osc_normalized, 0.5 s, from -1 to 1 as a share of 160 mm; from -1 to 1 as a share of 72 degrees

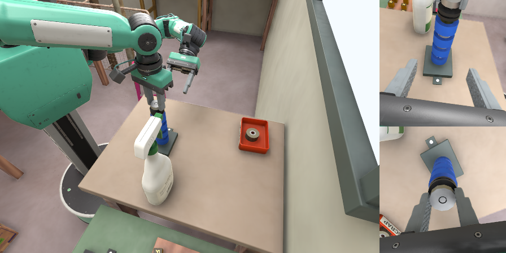R 548 139 204, 0 0 -100, -100 -4 0, 34. L 512 267 167, 23 -84 -50, -97 -26 0, 71. Base. Camera 902 -155 614, -40 52 -76, 79 61 0

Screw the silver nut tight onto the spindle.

[-0.001, 0.002, 0.000, 0.000, 0.000, -0.098, 1.00, 0.000, -0.001, 0.002, 0.000, 0.000, 0.000, -0.29, 0.000, 0.000, 0.000]
